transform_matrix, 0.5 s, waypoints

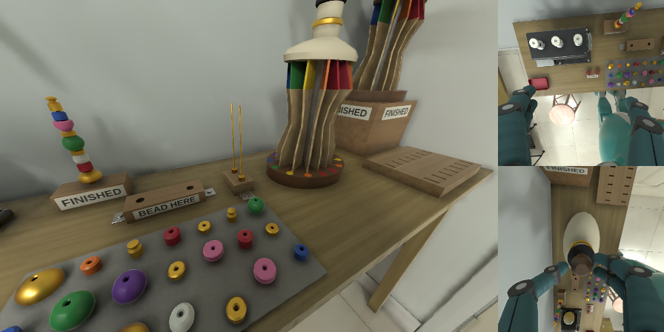R 513 -294 1134, -1 0 -100, -96 -27 1, 36, tips 0 -27 145, 12 26 146, -12 26 147. L 340 321 1127, 1 0 -100, 0 -100 0, 126, tips 0 75 145, 12 -74 147, -12 -74 147. Base. Head -19 27. Camera 187 -30 972, 84 -29 -45, -32 -95 0
right matrix: 0.272 -0.962 -0.006 0.513 -0.962 -0.272 0.000 -0.294 -0.002 0.006 -1.000 1.134; gripper: 0.036; thumb: 0.000 -0.027 0.145; index: 0.012 0.026 0.146; middle: -0.012 0.026 0.147
left matrix: 1.000 0.002 0.010 0.340 0.002 -1.000 -0.005 0.321 0.010 0.005 -1.000 1.127; gripper: 0.126; thumb: 0.000 0.075 0.145; index: 0.012 -0.074 0.147; middle: -0.012 -0.074 0.147
base: 0.000 0.000 0.000
head: -0.330 0.471

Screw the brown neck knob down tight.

right matrix: 0.966 -0.260 -0.006 0.513 -0.260 -0.966 0.007 -0.294 -0.008 -0.005 -1.000 1.134; gripper: 0.037; thumb: 0.000 -0.028 0.145; middle: -0.012 0.026 0.146
left matrix: 1.000 0.000 0.004 0.339 0.000 -1.000 0.001 0.321 0.004 -0.001 -1.000 1.127
head: -0.329 0.469
